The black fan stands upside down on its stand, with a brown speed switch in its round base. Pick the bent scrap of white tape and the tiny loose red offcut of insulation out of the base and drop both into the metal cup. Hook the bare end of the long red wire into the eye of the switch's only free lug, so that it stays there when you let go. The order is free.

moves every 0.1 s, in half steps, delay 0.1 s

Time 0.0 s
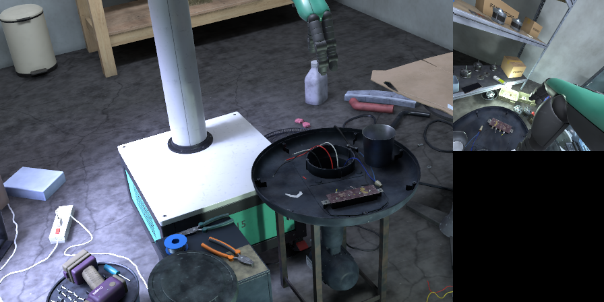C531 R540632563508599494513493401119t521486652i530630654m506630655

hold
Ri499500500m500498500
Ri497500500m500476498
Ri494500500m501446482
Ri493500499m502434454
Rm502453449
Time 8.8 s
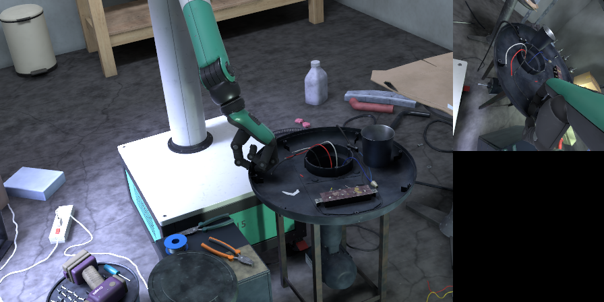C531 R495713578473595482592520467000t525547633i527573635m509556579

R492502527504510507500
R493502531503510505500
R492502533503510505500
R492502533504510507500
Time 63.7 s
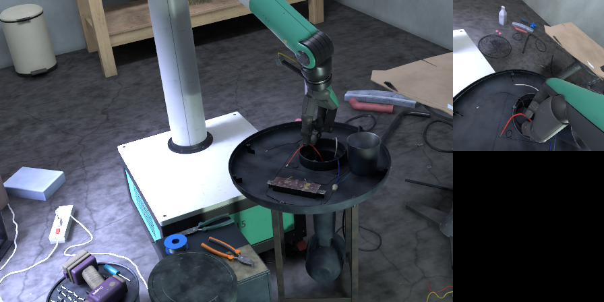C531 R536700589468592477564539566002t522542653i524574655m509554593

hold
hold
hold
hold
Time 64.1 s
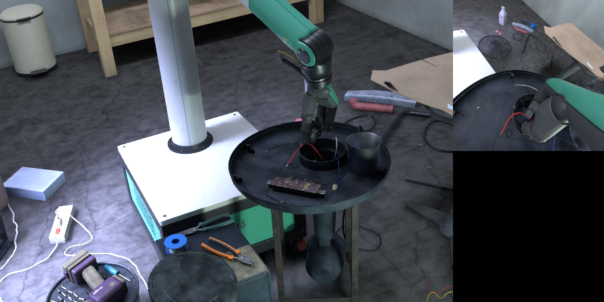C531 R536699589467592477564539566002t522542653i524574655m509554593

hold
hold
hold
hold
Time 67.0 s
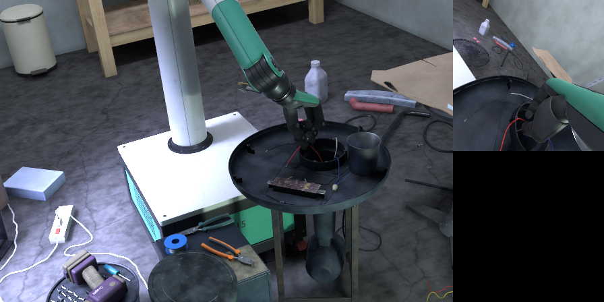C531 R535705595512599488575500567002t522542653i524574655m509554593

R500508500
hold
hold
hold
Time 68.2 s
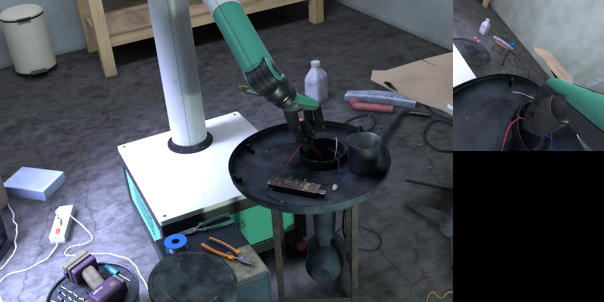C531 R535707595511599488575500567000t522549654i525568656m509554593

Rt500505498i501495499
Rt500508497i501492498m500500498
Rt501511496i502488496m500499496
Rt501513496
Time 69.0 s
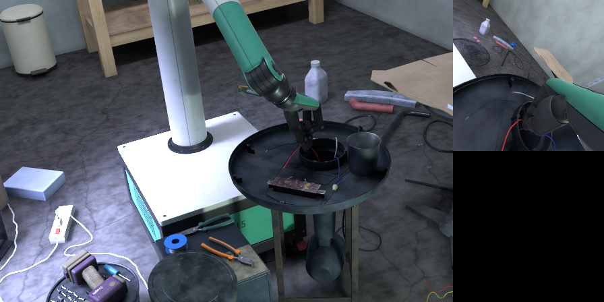C531 R535707595511599488575500567000t522549654i526564655m509554586

Ri502489496m500500496
R500500500498502500500t501516495i501489496m500500496
R501500498498504499500m500500496
R501500498498504499500m500501497
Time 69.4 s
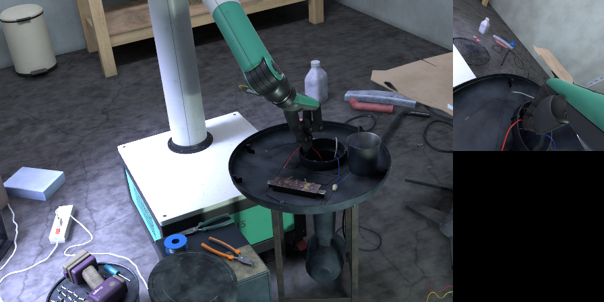C531 R535707595512598487576500566000t521549655i525564655m509554581

R503498495498504499500
R503498495498506499500m500502499
R501500496498508499500
R501500496498508499500
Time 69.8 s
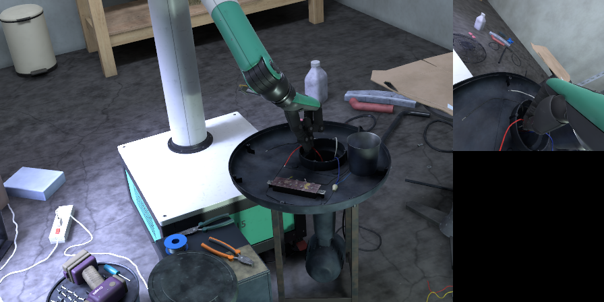C531 R535707594512598484578500562000t521549655i525564655m509556579

R502498493498508499500
R504498493497508497500
R502500493497508497500
R502500493498508499500
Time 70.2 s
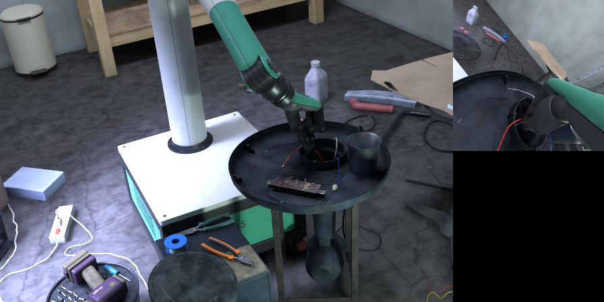C531 R536706592512598482582500557000t521549655i525564655m509556579

R503498495498508499500
R503498495495508497500
R502500493495510497500
R504500493498510499500
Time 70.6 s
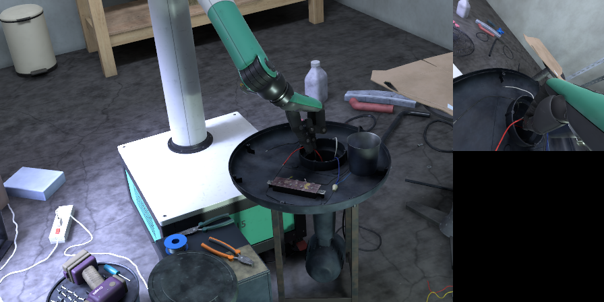C531 R536706591513597478586500551000t521549655i525564655m509556579

R504498493498508499500
R502498493498508499500
R502498493498508499500
R503500495498508499500
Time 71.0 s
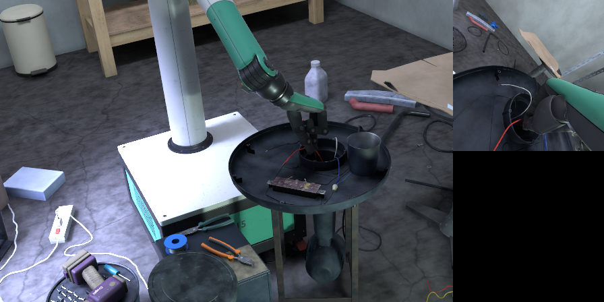C531 R537706589512596476589500546000t521549655i525564655m509556579

R503500495498506499500
R503500495498504499500
R501500498498504499500
R501500498498504499500
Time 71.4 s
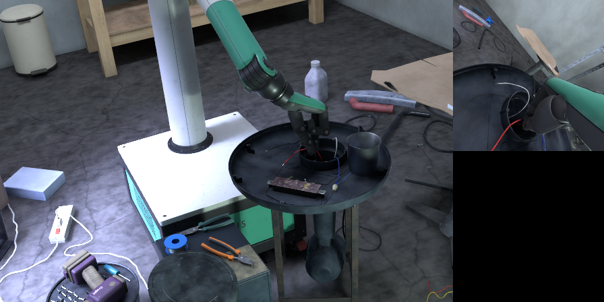C531 R538706588512596474591500542000t521549655i525564655m509556579

R501498498
R501498498500502500500
hold
hold
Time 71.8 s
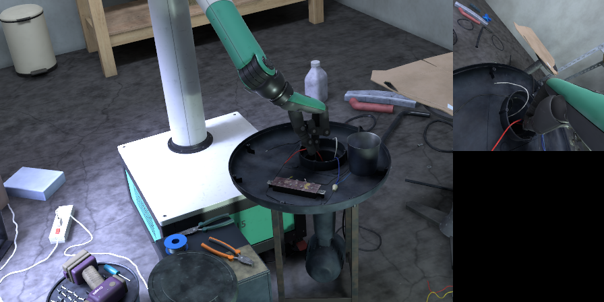C531 R538706588512596473592500540000t521549655i525564655m509556579

hold
R502500500
R506500499
R506500499
R506502500
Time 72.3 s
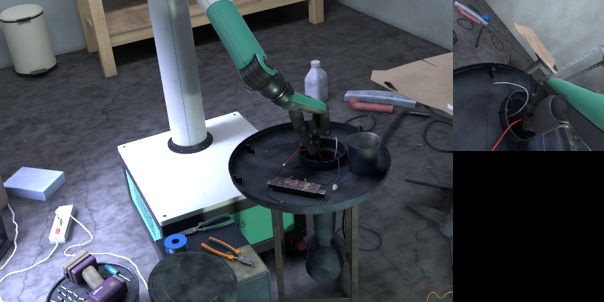C531 R539706587512596473592500540000t521549655i525564655m509556579

hold
hold
hold
Rt501514496i501491497
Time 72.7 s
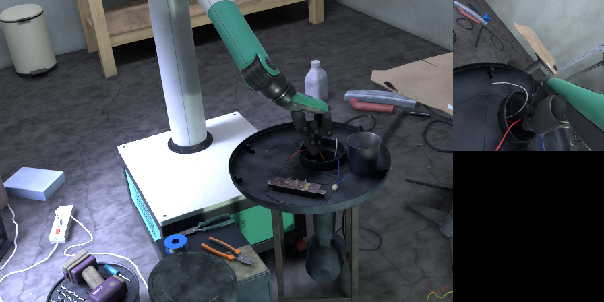C531 R539706588512596473592500540000t521549655i525564655m509556579

Rt501505498i500502501m500499505
Rt500495498i499507500m500499510
Rt501491499i499512500m500501509
Rt501489499i498514500m500500508
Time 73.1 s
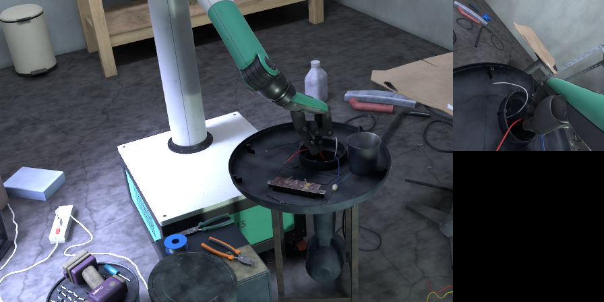C531 R539706588512596473592500540000t521549654i525566655m509555584

Ri499510500m500499505
Rt500497500i500503500m500500502
Ri500499500m500499502
Rt500501500i500498500
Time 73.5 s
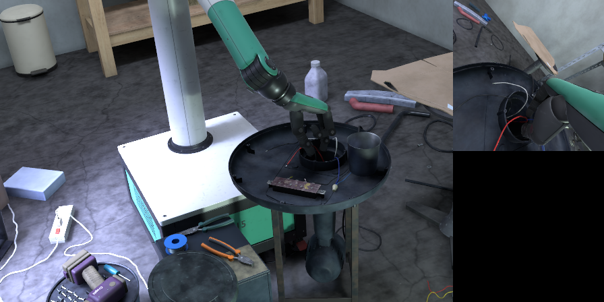C531 R539706588512596473592500540007t522539653i524578655m509555592

hold
hold
hold
hold
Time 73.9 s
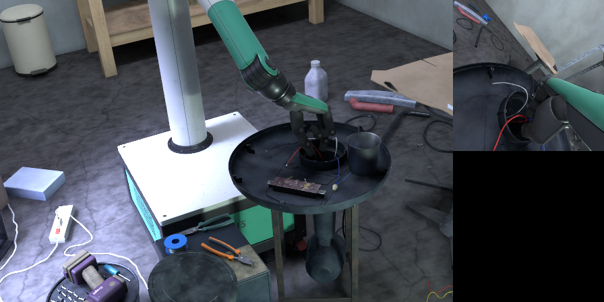C531 R539706588512596473592500540005t522540653i524577655m509554593

hold
hold
hold
Rt500504500i501495500
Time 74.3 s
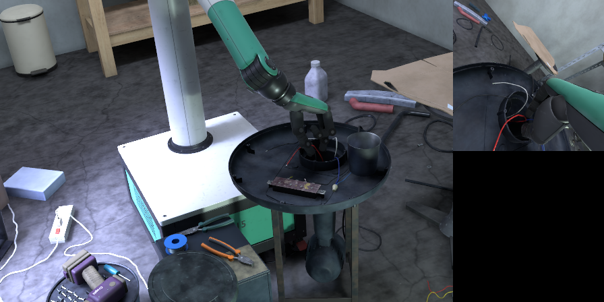C531 R539706588512596473592500540005t522540653i524577655m509554593

R500500502
Rt500504500i501495500
R503502503t500504500i500495500
Ri500495500
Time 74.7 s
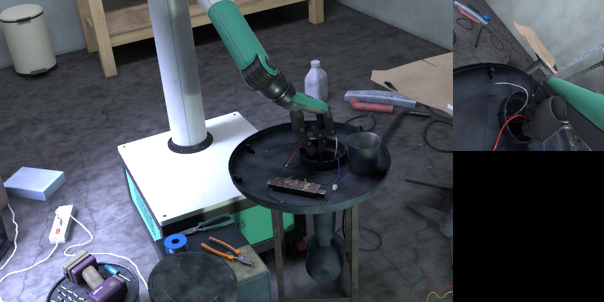C531 R539706588512596473592500540000t522544653i525571655m509554593

Rt499504500i500495500
Rt500504500i501494499
Rt500504500i501494499
Rt500504500
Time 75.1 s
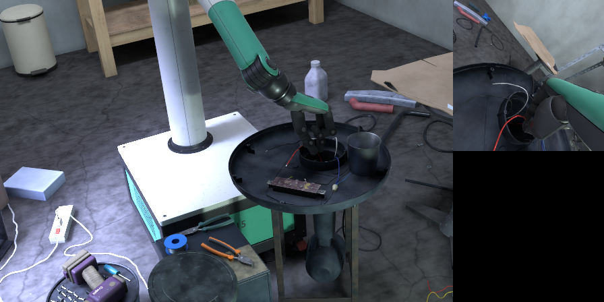C531 R540706588512596473592500540000t521548653i525566655m509554593

Rt500505500i501495499
R500498500500502500500t500506500
R500498498500506500500t500506499i500498499
R500500498500510502500t500506498i501493498m500500499
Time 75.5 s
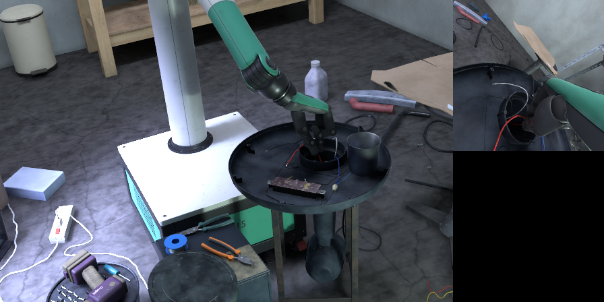C531 R540706588511596473592500539000t522550654i525566655m509554593

R500500498501516504500t501509497i502489497m500500496
R501500498503520503500t501511496i503486496
R501500496503524503500i502487496m500500496
R499500494501530504500m500500496
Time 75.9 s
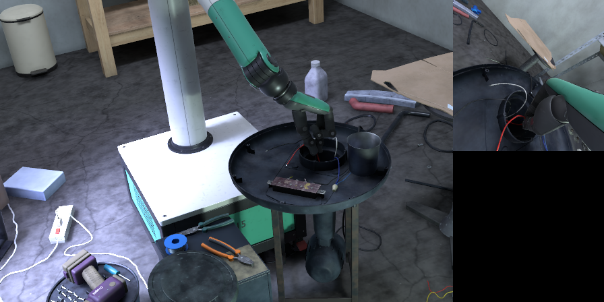C531 R539706587505596474596502527000t522550654i526564655m509554590

R497500497500532502500m500500496
R501498496502532500500t501512496m500500496
R499500496502530500500m500500496
R499500496500526498500m500500496
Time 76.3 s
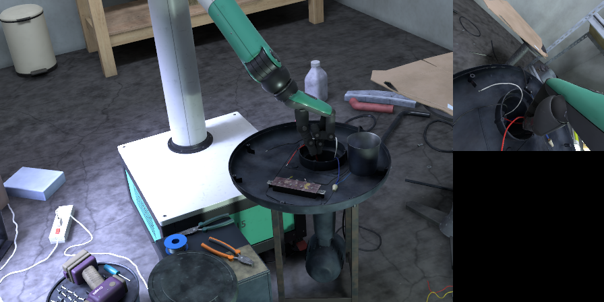C531 R539706587498597475600503505000t521550654i525564655m509554585

R499500496499520496500m500500496
R500500498500516498500
R500500498500512498500m500501498
R500498498500508498500m500502498
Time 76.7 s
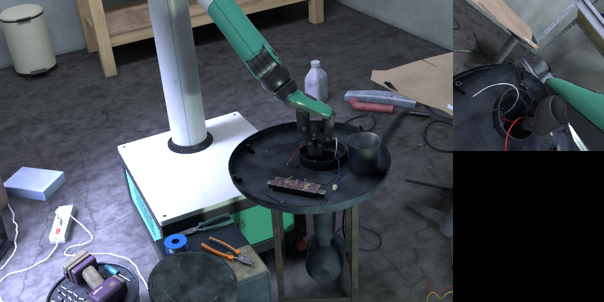C531 R539707586495597476599502487000t521550654i525564655m509554580

hold
hold
hold
R500500500502504500500
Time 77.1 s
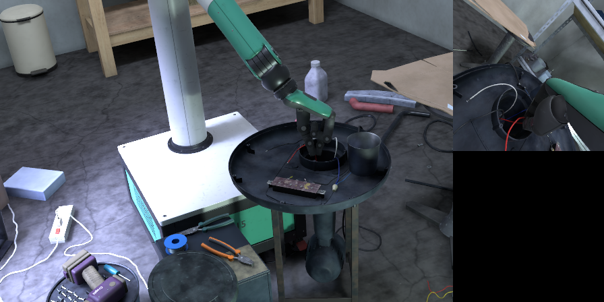C531 R539707586495597476599501485000t521550654i525564655m509556579

R500500500504508499500
R500500500506510499500
R498500500508512500500
R498500499510516499500
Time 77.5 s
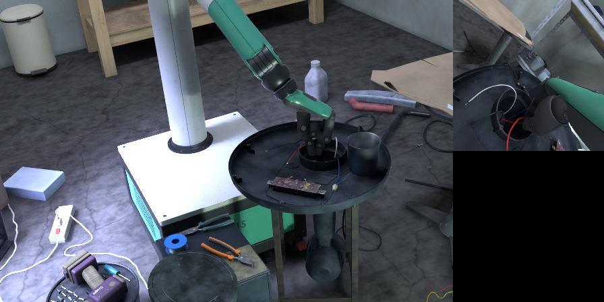C531 R538707586495598479598501480000t521550654i525564655m509556579

R500500498512518497500
R500500498512520497500
R498500499512524499500
R498500499512524499500
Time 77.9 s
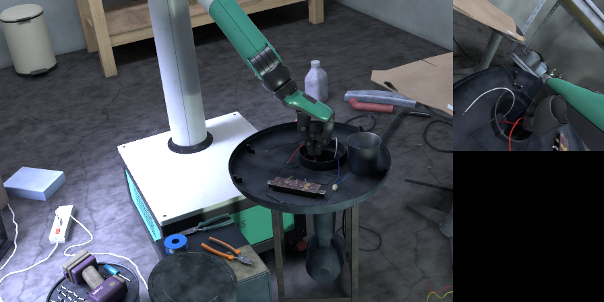C531 R538707586494599490594502465000t521550654i525564655m509556579

R498500499512524497500
R498500499512524497500
R498500500510522498500
R498500500508520498500
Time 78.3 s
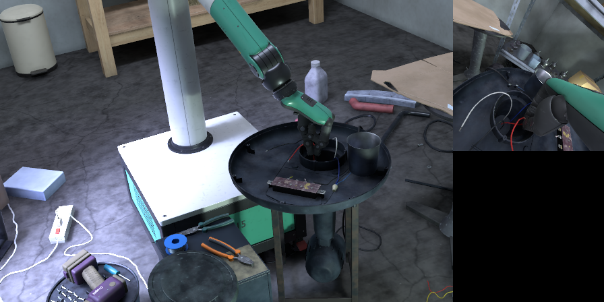C531 R537707586495600500585504448000t521550654i525564655m509556579

R498500499506518499500
R498500499506514499500
R498500500506510499500
R500500500504508499500
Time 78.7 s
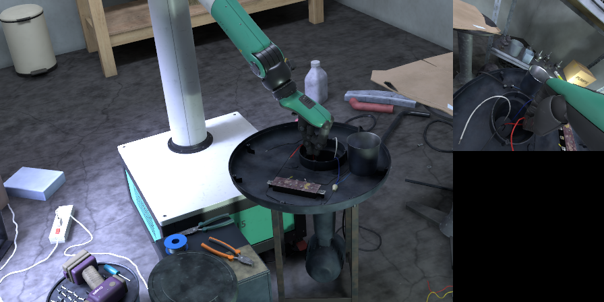C531 R537707587497600506578506438000t521550654i525564655m509556579

R500500500502506500500
hold
hold
hold
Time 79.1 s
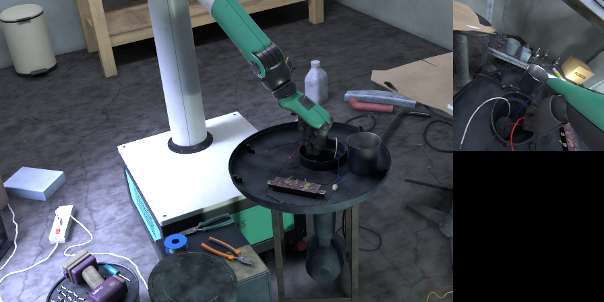C531 R537707587497600507576507436000t521550654i525564655m509556579

Rt501510497i502490497m500499501
Rt501501498i500499499m500499506
Rt500492499i498508500m500500507
Rt500489499i498514500m500498510
Rt501490500i498517500m500499509
Rt500494501i499509500
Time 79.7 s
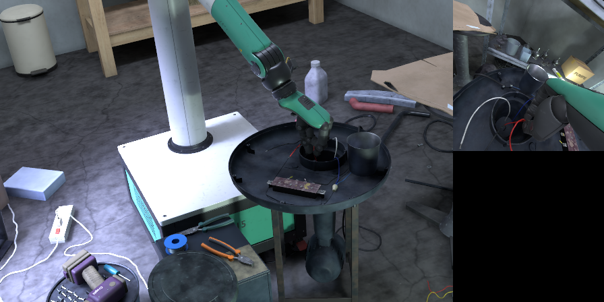C531 R537707587497600507576507436002t521541653i524573655m509554588

R500500500t500499500
Ri500499500
hold
Ri500499500
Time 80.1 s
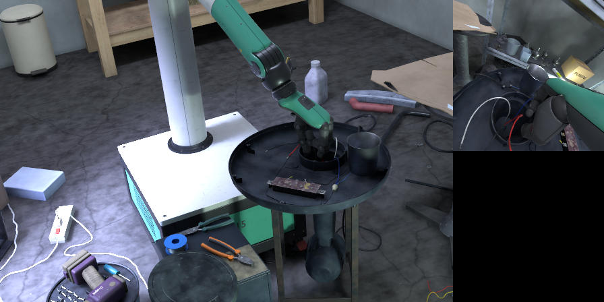C531 R537707587497600507576507436007t521539653i523578655m509554592

hold
hold
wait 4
R500498500500502500500t500504500i501495500
R498494500500504502500
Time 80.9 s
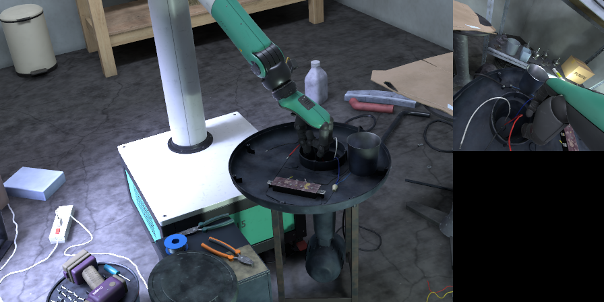C531 R537707587497600507576507436006t522539653i524578655m509554592

R496490501499506502500i500496500
R496488501499508502500t500503499i500495498
R496484499499510502500t499500500i500499500
R496482499499514502500t500502499i501497499
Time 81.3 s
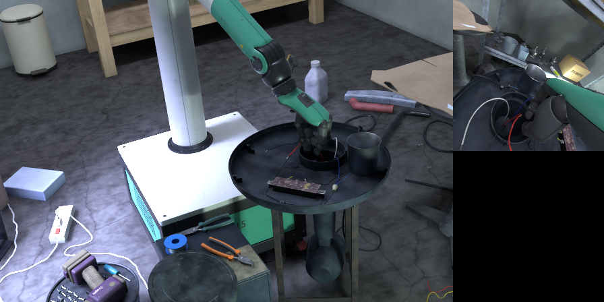C531 R536705587496600507572508431000t522544652i524571654m509554592

R490486502499516504500t501506498i501494498m500500497
R490490502501520506500t501509498i501490497m500499496
R489496507506524507500t501507498i501493498m500500496
R486502510507526511500t500504499m500500496
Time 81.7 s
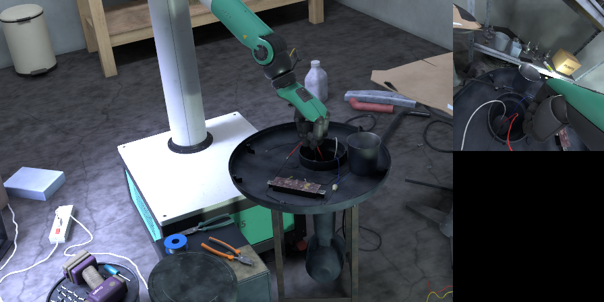C531 R534702587494599508562511422000t522549651i525565653m509554589

R486504510505528513500t499495502i499508502m500501504
R486502510503530512500
R485502512501530510500
R485504512497528511500
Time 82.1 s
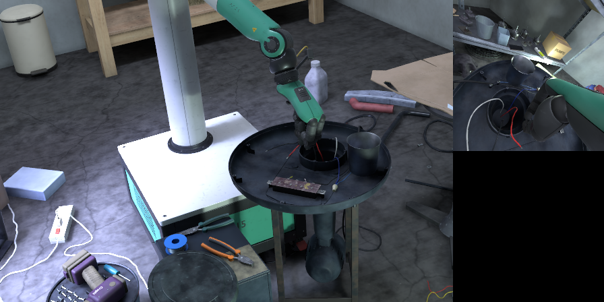C531 R531702590488598514542518411000t521545653i524572655m509554592

R486504512494528510500
R487502514490528509500
R487502514487528507500
R487502514485526506500
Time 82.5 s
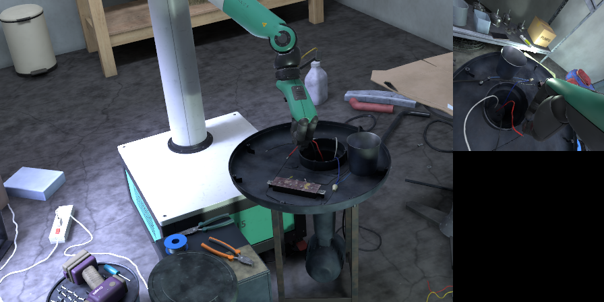C531 R527703593484598511521514403000t521544653i524573655m509555593

R485504514482524503500
R485504514482522501500
R487508514485516500500
R491512513487510499500
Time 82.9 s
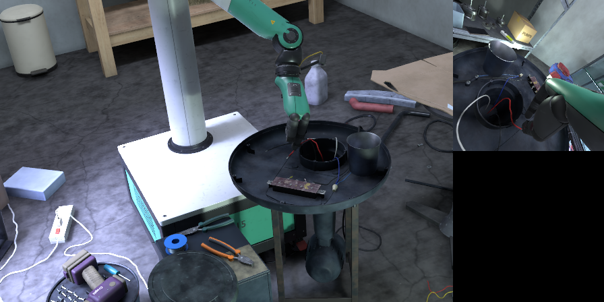C531 R524704595484599501503501400000t521544653i524573655m509555593

R496514509493506498500
R500514506
R499510502
hold
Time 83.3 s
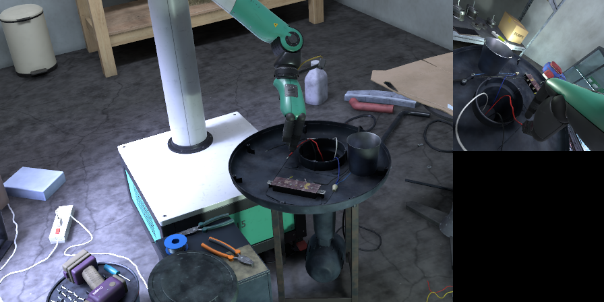C531 R523707597485599497499496400000t521544653i524573655m509555593

hold
hold
R502506501498504500500
R504514501498506500500
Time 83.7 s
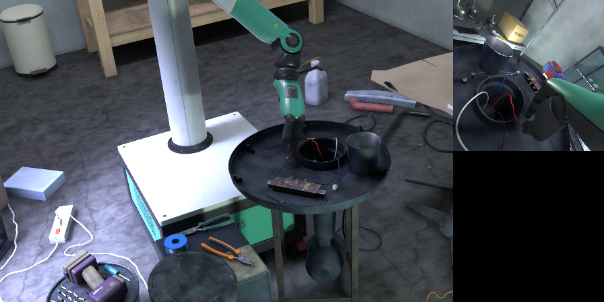C531 R523708597484599496498496400000t521544653i524573655m509555593

R504516499498506500500
R502516500498506500500
R502512500
R502508500
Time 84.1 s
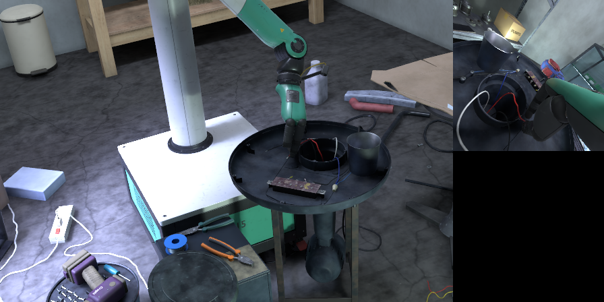C531 R524711597484599496494495400000t521544653i524573655m509555593

R500506500
R502504500
R500502500
hold
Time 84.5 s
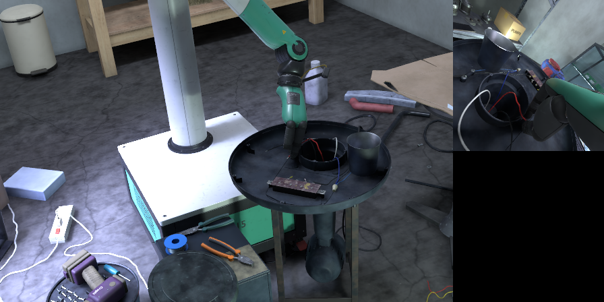C531 R524712597484599496494495400000t521544653i524573655m509555593

hold
Rt500503500i500498500
Rt500505500i500496500
Rt500505500i500496500
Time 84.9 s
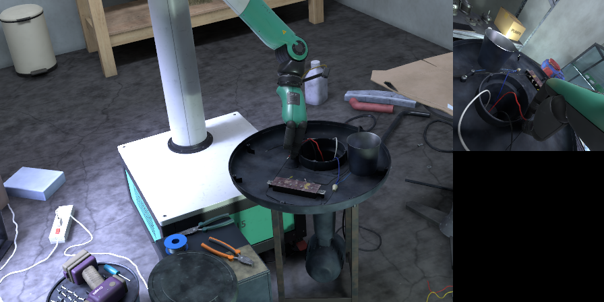C531 R524712597484599496494495400000t521546653i524571655m509555593

Rt500505500i500496500
Rt500502499i500498499
Rt501507498i501493498m500500498
Rt501511496i502488496m500499496
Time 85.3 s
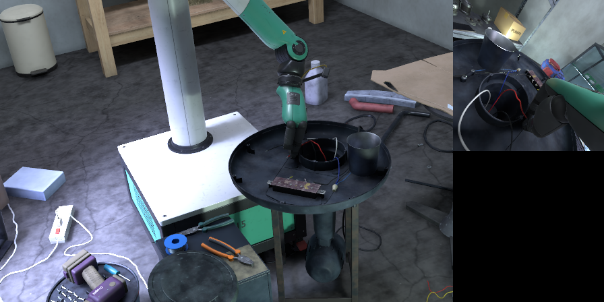C531 R524712597484599496494495400000t521549653i524569655m509555592

Rt501512496i502487496
Rm500500496
Rm500500496
Rm500500496
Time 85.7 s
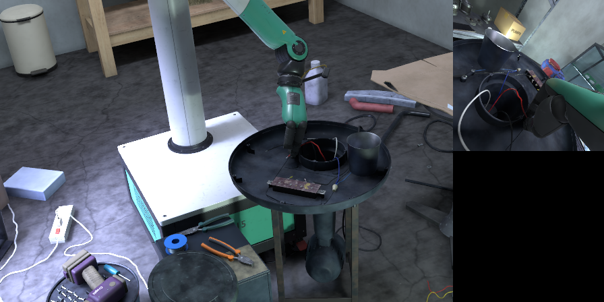C531 R524712597484599496494495400000t521550653i525568655m509554587

Rm500500496
hold
Rm500500496
R500498500
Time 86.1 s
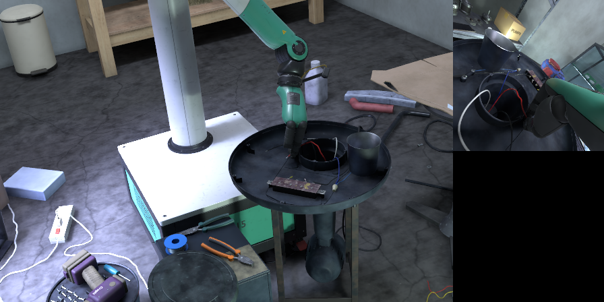C531 R524712597484599496494495400000t521550653i525568655m509554582

R500496500501498498500m500501497
R498494499
R498492499503498497500
R497490497505496495500
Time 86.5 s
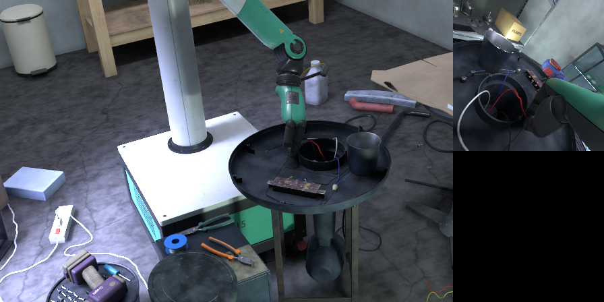C531 R524711597486599497495497400000t521550653i525568655m509555580

R495486495506494492500
R494482493508492490500
R495478489510492489500
R494480483514490497500
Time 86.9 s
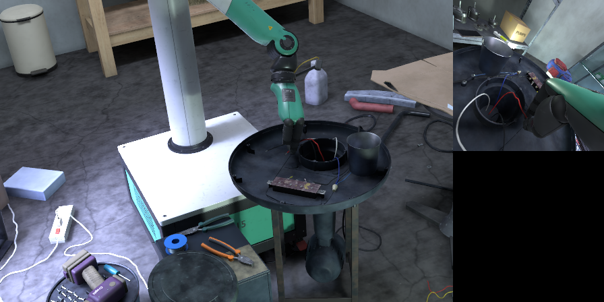C531 R523707595492600503501503400000t521550653i525568655m509555580

R497486480515490502500
R498492478516490504500
R498496476516490506500
R497496474517488508500
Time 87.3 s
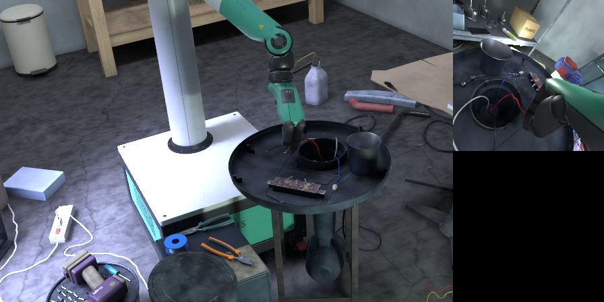C531 R522705591489598515508516402000t521550653i525568655m509555580

R499496473516488506500
R499496473515486502500
R496496476517484502500
R498496476516484500500
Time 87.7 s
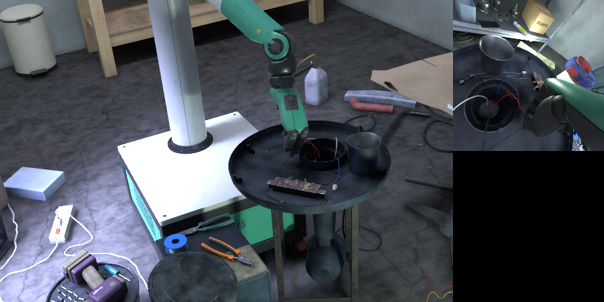C531 R521704586484595526518529406000t521550653i525568655m509555580

R498496476514484498500
R496498476514482497500
R498498476513480495500
R498498478510480491500
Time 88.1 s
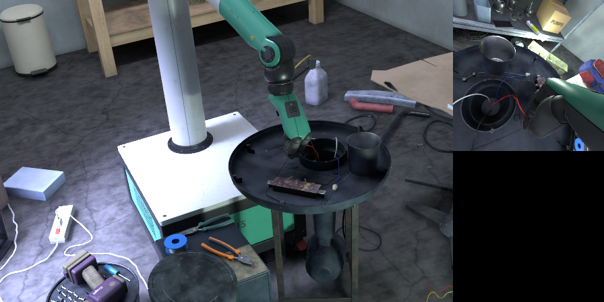C531 R521704581482592534532539413000t521550653i525568655m509555580

R498498478508482490500
R498500478508480490500
R500500477505480488500
R500498477503480487500
